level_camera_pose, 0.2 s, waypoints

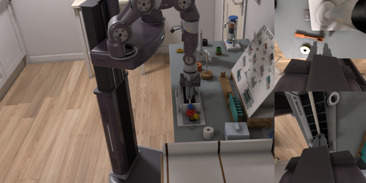R 158 934 1319, -5 100 1, 100 5 -5, 6. L 214 941 1848, 0 100 0, -24 0 -97, 24. Base. Camera 993, -6 55 83, 99 11 0
R540733580495600501600505495006 L553735712500600500476500403024 B500500500

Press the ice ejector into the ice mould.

R540734580495600501600505495000 L554735712500600500476499403024
